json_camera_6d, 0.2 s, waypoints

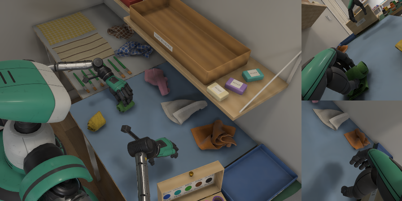R 35 214 1100, 0 66 75, 75 -49 44, 60, tips 15 9 124, 21 84 125, 4 84 125, -13 85 121, -27 87 109. L -134 12 1400, 34 84 41, -62 -12 77, 26, tips 15 -26 124, 21 -68 125, 4 -67 125, -13 -67 122, -27 -69 109. Base. Camera 1092, 1 -67 -75
{"right": {"position": [0.035, 0.214, 1.100], "rotation": [-0.659, -0.565, 0.497, 0.752, -0.491, 0.440], "gripper": 0.060, "thumb": [0.015, 0.009, 0.124], "index": [0.021, 0.084, 0.125], "middle": [0.004, 0.084, 0.125], "ring": [-0.013, 0.085, 0.121], "little": [-0.027, 0.087, 0.109]}, "left": {"position": [-0.134, 0.012, 1.400], "rotation": [-0.701, 0.524, -0.483, -0.624, -0.125, 0.771], "gripper": 0.026, "thumb": [0.015, -0.026, 0.124], "index": [0.021, -0.068, 0.125], "middle": [0.004, -0.067, 0.125], "ring": [-0.013, -0.067, 0.122], "little": [-0.027, -0.069, 0.109]}, "base": [0.000, 0.000, 0.000]}

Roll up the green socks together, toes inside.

{"right": {"position": [0.035, 0.214, 1.100], "rotation": [-0.659, -0.565, 0.497, 0.752, -0.491, 0.440], "gripper": 0.060, "thumb": [0.015, 0.009, 0.124], "index": [0.021, 0.084, 0.125], "middle": [0.004, 0.085, 0.125], "ring": [-0.013, 0.085, 0.121], "little": [-0.027, 0.087, 0.109]}, "left": {"position": [-0.137, 0.009, 1.402], "rotation": [-0.701, 0.525, -0.483, -0.652, -0.197, 0.732], "gripper": 0.033, "thumb": [0.015, -0.021, 0.124], "index": [0.021, -0.072, 0.125], "middle": [0.004, -0.072, 0.125], "ring": [-0.013, -0.073, 0.122], "little": [-0.027, -0.075, 0.109]}, "base": [0.000, 0.000, 0.000]}
